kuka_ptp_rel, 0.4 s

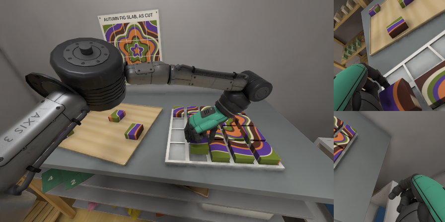R joints 152 91 -107 117 88 -87 27, 451 -380 225, 0 1 -100, 100 0 0, 40, tips 15 9 124, 15 84 125, 6 44 74, -9 40 66, -21 39 60. L joints 123 4 -111 77 108 -113 166, 495 36 81, 0 0 -100, 20 -98 0, 34, tips 13 -14 124, 15 -79 125, 7 -45 63, -10 -43 56, -22 -42 51. Torso joints 184. Base. Head 18 21. Camera 179 29 391, 80 29 -53, 30 -95 -6

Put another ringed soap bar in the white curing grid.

R: PTP_REL {A1 -0.44, A2 0.27, A3 -0.46, A4 0.30, A5 -0.36, A6 0.52, A7 0.05}
R: GRIP(39.6)
L: PTP_REL {A1 -0.24, A2 -1.24, A3 -3.85, A4 -0.40, A5 2.18, A6 3.44, A7 1.00}
L: GRIP(18.9)
SET_torso({t1 3.6})
